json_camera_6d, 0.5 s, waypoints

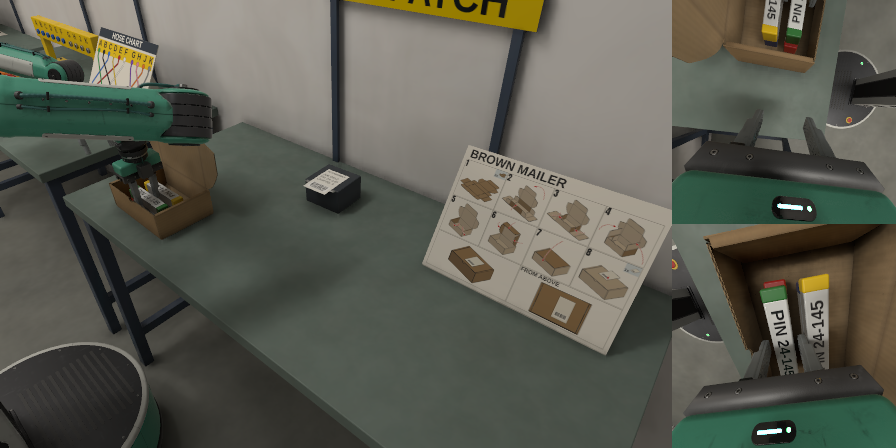R -517 -76 1283, 2 80 60, 66 -46 59, 41. L -690 -227 1365, 27 90 36, -68 44 -59, 60. Base. Camera 758, -1 -81 -59
{"right": {"position": [-0.517, -0.076, 1.283], "rotation": [-0.749, -0.385, 0.540, 0.663, -0.458, 0.593], "gripper": 0.041}, "left": {"position": [-0.690, -0.227, 1.365], "rotation": [0.685, 0.087, -0.724, -0.679, 0.438, -0.590], "gripper": 0.060}, "base": [0.000, 0.000, 0.000]}

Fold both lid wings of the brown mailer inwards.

{"right": {"position": [-0.479, -0.119, 1.214], "rotation": [-0.743, -0.479, 0.467, 0.665, -0.454, 0.593], "gripper": 0.053}, "left": {"position": [-0.691, -0.227, 1.365], "rotation": [0.685, 0.088, -0.723, -0.679, 0.438, -0.589], "gripper": 0.060}, "base": [0.000, 0.000, 0.000]}
